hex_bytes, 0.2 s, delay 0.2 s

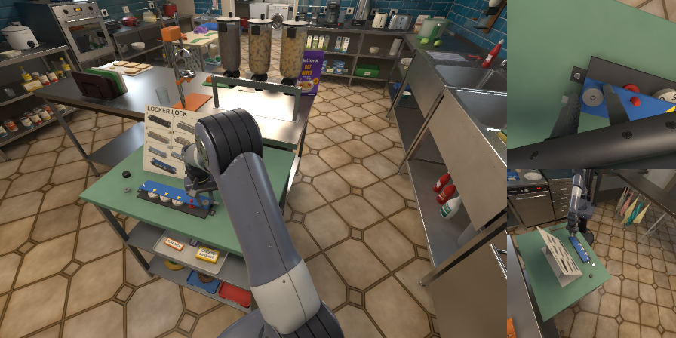R -180 642 529, 0 100 -1, -97 0 -24, 33. Base. Camera 693, 0 67 74, 100 0 0

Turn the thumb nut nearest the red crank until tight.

8048007FE7F37F030BB26800800800
